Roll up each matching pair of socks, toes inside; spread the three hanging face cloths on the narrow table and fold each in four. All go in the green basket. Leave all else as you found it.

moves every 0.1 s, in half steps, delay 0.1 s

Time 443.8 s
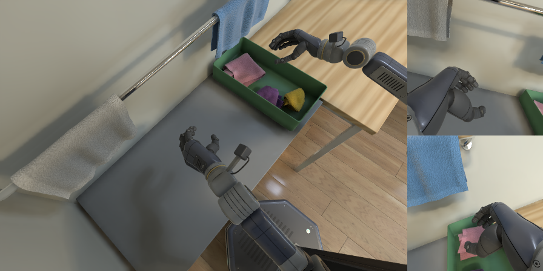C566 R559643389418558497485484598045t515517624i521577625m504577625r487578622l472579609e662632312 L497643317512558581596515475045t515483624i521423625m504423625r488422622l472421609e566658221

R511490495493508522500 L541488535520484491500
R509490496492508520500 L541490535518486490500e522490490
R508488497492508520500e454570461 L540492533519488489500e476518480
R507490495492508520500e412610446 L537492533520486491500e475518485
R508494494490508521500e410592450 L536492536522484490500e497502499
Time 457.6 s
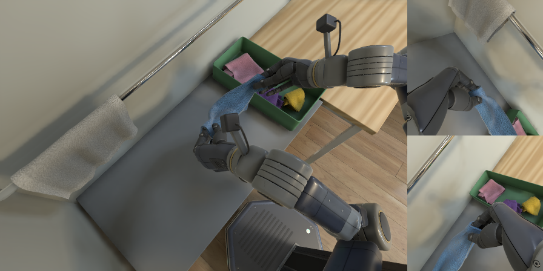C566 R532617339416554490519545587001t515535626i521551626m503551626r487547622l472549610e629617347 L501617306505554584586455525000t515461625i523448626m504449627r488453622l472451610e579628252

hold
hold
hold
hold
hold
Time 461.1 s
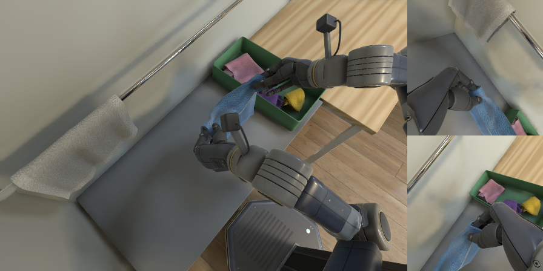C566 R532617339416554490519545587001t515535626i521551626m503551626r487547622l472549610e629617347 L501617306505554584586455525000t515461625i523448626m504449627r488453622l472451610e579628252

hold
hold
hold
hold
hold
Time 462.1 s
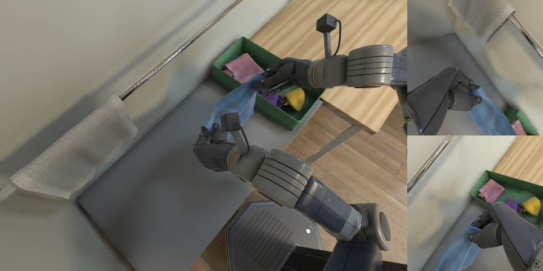C566 R532617339416554490519545587001t515535626i521551626m503551626r487547622l472549610e629617347 L501617306505554584586455525000t515461625i523448626m504449627r488453622l472451610e579628252

hold
hold
hold
hold
R490502500503500501500 L492502498501500502500
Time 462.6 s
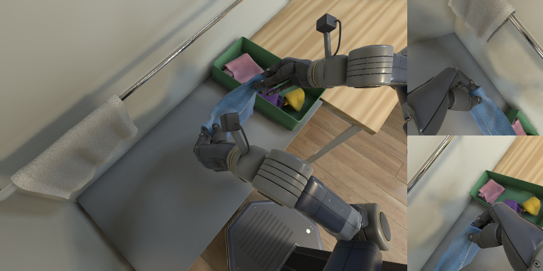C566 R532617339416554490519545587001t515535626i521551626m503551626r487547622l472549610e629617347 L501617306505554584586455525000t515461625i523448626m504449627r488453622l472451610e579628252

R479504502504500502500e491498504 L481504501502500503500
R468508503505500504500e485502506 L467508505505500504500
R458510507506500505500e477510506 L457512508506500505500
R452514511506500508500e475512503 L451514509508500509500
R448514516508500509500e475514503 L449514513508500509500
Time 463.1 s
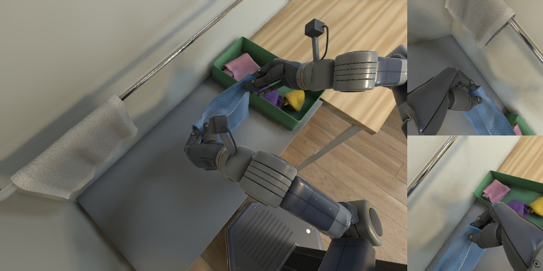C566 R524619341415551492517543589001t515535626i521551626m503551626r487547622l472549610e624618348 L493619308502552586588457523000t515461625i523448626m504449627r488453622l472451610e574631254

R449514518510500510500e476516500 L449514518508500509500
R453514523508500509500e479516497 L451514524508500509500
R455514526507500507500e482512498 L453514527508500509500
R454514529507500507500e480510499 L454514529507498507500
R455512533507502507500e478510500 L455514530509498506500
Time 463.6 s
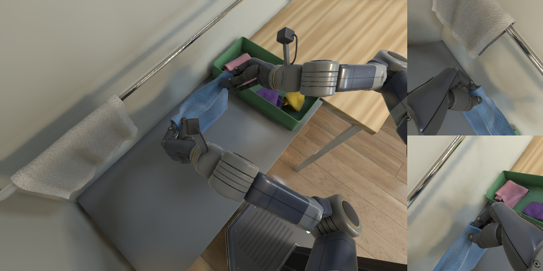C566 R510624348411545495514537592001t515535626i521551626m503551626r487547622l472549610e618622348 L479623315499545589591463520000t515461625i523448626m504449627r488453622l472451610e566635256

R457512532507500507500e480510499 L457512532507500507500
R460512530507500507500e483512497 L458512531507500507500
R464512529507500507500e483512497 L463512528507500507500
R469512526506500505500e486510497 L468514524506500505500
R474512522503500505500e486508497 L474512522505500504500
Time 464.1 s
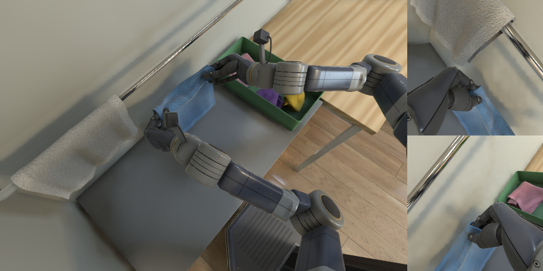C566 R498627358408539498512532594001t515536626i521551626m503551626r487547622l472549610e613624347 L467627325496539592593468517000t515461625i523448626m504449627r488453622l472451610e559637258

R479512519503502505500e489506498 L478512517505500504500
R484514516 L482514512
R492516506500500500500 L492518506500498500500
R501518494497500495500 L502520496495498496500
R513522487493500493500 L513522487493500493500
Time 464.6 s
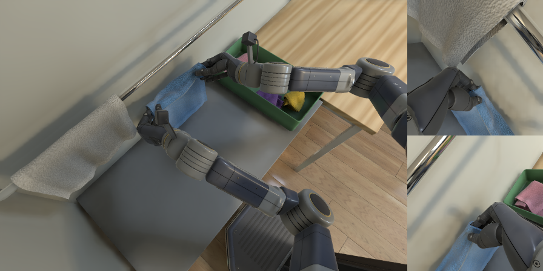C566 R493632362407537499512531594001t515536626i521551626m503551626r487547622l472549610e611626347 L462632329495538592593469518000t515461625i523448626m504449627r488453622l472451610e556638258

R516526482492500491500 L516524482492500491500
R520528479490500490500 L519528478492500491500
R520528476490500490500e506500498 L520530476490500490500
R524532474490500490500e509498499 L524532474488500489500
R527532472491502487500 L527532472488498489500
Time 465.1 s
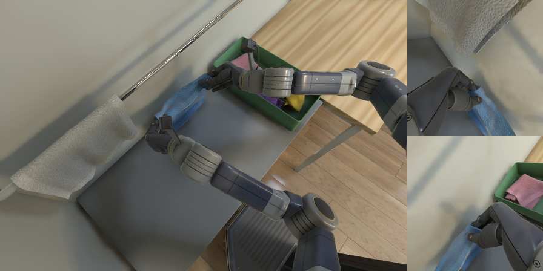C566 R499640357411545496515538591001t515536626i521551626m503551626r487547622l472549610e614627346 L468640324499546589590462521000t515461625i523448626m504449627r488453622l472451610e559639256

R529534468488502486500 L529534471488498489500
R529534468488500486500 L529534468487500487500
R529534468488500486500e511504495 L531534467487500487500
R530534470491502487500e509502496 L530534470488500489500
R530534470490502485500e508506497 L529536468488498489500
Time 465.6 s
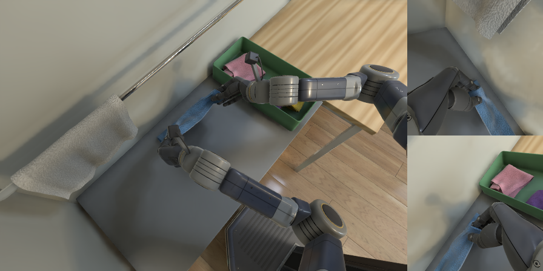C566 R508652348418557491522545586001t515536626i521551626m503551626r487547622l472549610e617629344 L477651315504557582585455527000t515461625i523448626m504449627r488453622l472451610e564641251

R527534469488500486500e505506497 L530536470487498487500e516498491
R527534469488500486500 L529534471487500487500
R529534471490502485500 L529532471485500489500
R527534469490502485500 L529534471485498489500
R526532470487500485500 L526534470485498489500
